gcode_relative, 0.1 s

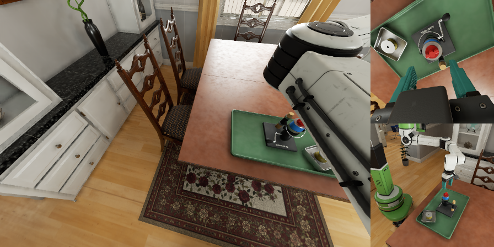R 767 -371 291, 0 0 -100, 62 78 0, 62. Base. Camera 515 185 633, 58 -8 -81, -13 -99 0

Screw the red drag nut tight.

M2
